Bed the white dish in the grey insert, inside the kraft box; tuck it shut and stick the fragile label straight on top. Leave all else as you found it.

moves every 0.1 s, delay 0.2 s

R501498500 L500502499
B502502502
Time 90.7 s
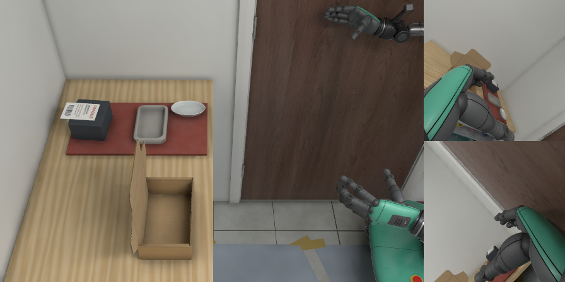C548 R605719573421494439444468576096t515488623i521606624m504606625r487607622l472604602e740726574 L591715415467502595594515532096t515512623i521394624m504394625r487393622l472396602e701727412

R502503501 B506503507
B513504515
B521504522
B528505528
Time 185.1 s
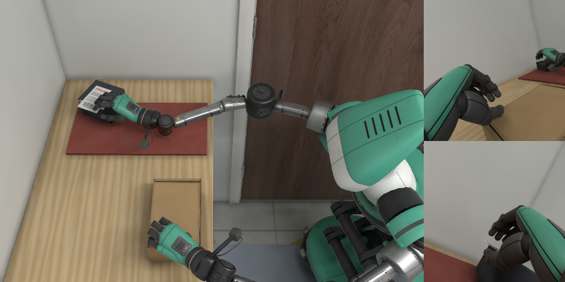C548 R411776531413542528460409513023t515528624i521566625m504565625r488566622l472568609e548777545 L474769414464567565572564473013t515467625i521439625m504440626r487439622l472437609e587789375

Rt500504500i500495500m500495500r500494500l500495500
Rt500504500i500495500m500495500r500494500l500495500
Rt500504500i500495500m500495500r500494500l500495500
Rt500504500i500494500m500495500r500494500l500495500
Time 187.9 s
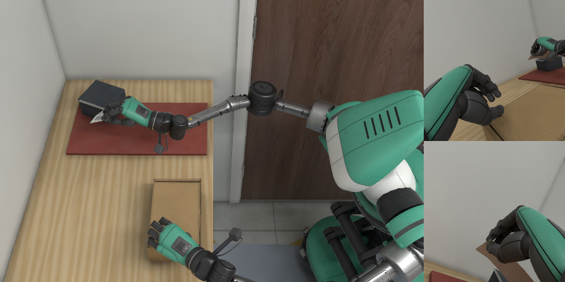C548 R425760506411542517459409508000t515540624i521552625m504550625r488548622l472549609e549776548 L474769414464567565572564473013t515467625i521439625m504440626r487439622l472437609e587789375

R551496457499489499500t503511497m500499500r500499499e499501498
R551495457499489499500e497500494
R550496457500489499500e496500492
R548497455500490499500e493501487
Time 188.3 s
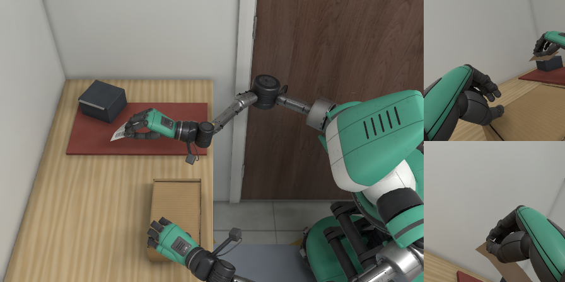C548 R445758488410543504457410502000t515540624i521552625m504551625r488548622l472549609e553776555 L474769414464567565572564473013t515467625i521439625m504440626r487439622l472437609e587789375

R545498453500491499500e489499478
R542500451500493499500e486500471
R539501448500495499500e484499464
R536504446500496498500e483500456
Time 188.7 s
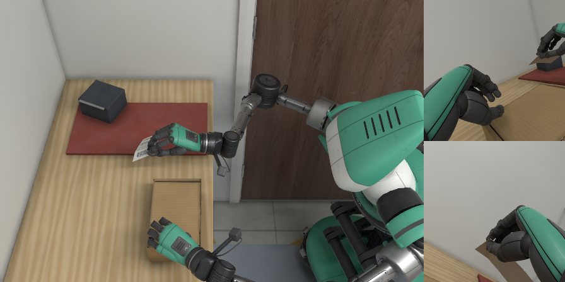C548 R461757472410544494456410497000t515540624i521552625m504551625r488549622l472549609e553775555 L474769414464567565572564473013t515467625i521439625m504440626r487439622l472437609e587789375

R533506444500498498500e483501448
R530507443500499498500e485501444
R528510444500500498500e489501443
R524512450500500497500
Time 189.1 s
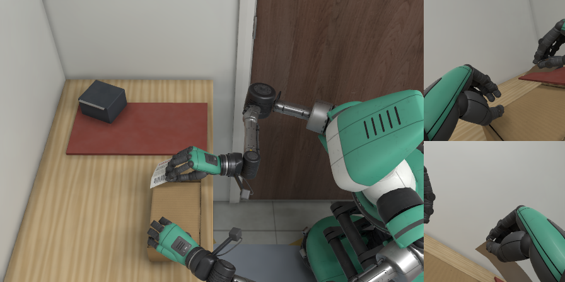C548 R476759447412546489454411495000t515540624i521552625m504551625r488549622l472549609e548773542 L474769414464567565572564473013t515467625i521439625m504440626r487439622l472437609e587789375

R517518464500500496500
R509525478501500494500
R503526490501500493500
R502523496501500494500e499511490
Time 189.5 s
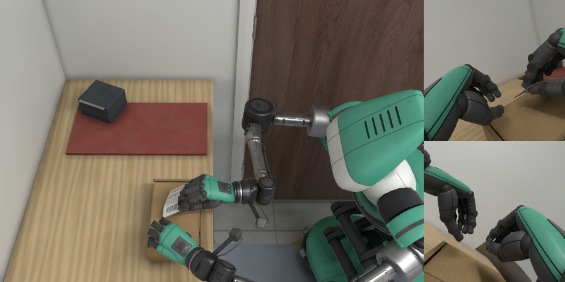C548 R484763429414549489451413494000t515540624i521552625m504551625r488549622l472549609e545773523 L474769414464567565572565473013t515467625i521439625m504440626r487439622l472437609e587789375

R501516500500500496500e499508494
R501511501500500497500
R501506501
hold
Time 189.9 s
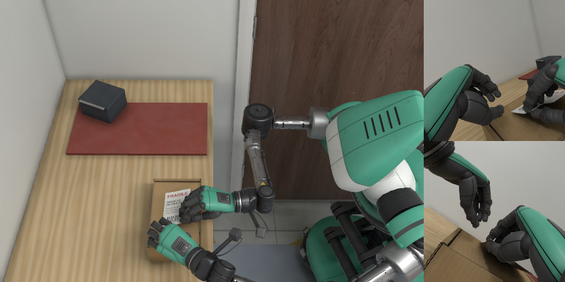C548 R485773426418557490444418494000t515540624i521552625m504551625r488549622l472549609e544775520 L474769414464567565572564473013t515467625i521439625m504440626r487439622l472437609e587789375

hold
hold
L503500502
L501502507501501501500
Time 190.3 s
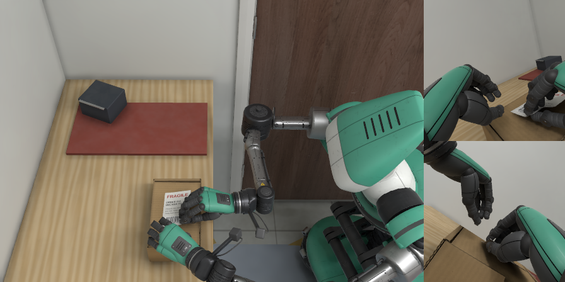C548 R485774426419557490443418494000t515540624i521552625m504551625r488549622l472549609e544776520 L474769414464567565572564473013t515467625i521439625m504440626r487439622l472437609e586789375

Rt502510496i499492497m501498499r500499500 L499504514502502502500
L497508521503503503500
L496509525503503503500
L498511521502502502500
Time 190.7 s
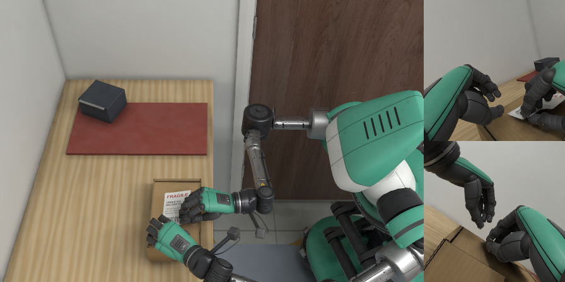C548 R485774426419558490443418493000t515540624i520552625m504551625r488549622l472549609e544776520 L473770418465565567570566473013t515467625i521439625m504440626r487439622l472437609e585790377

L501510514501501502500
L503510506
L504510504
L504508502
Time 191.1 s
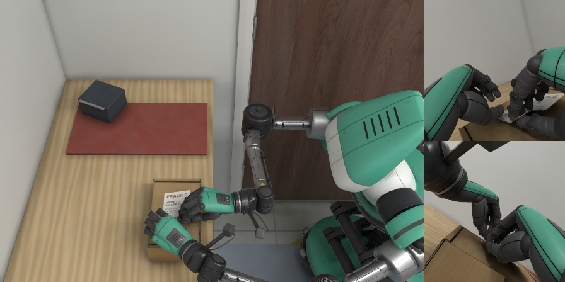C548 R484774426419558490443418494000t515540624i520552625m504551625r488549622l472549609e544776520 L471774425465562570568568473013t515467625i521439625m504440626r487439622l472437609e583793381

L504506501
hold
Lt499504501
hold
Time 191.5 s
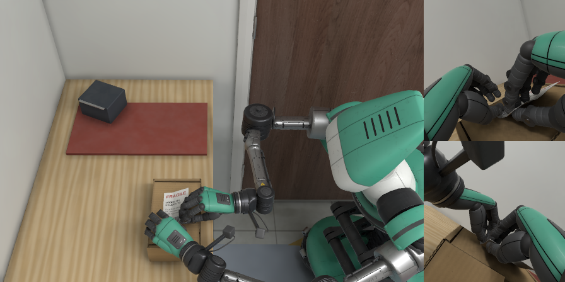C548 R484774426419557490443418493000t515540624i520551625m504551625r487549622l472549609e544776520 L471777426465562570567569473010t516464624i521439625m504440626r487439622l472437609e584796382

Rt503511496i500494498r500498499 Lt499506501
Lt498507501
Lt498508501
R501500499500502500500
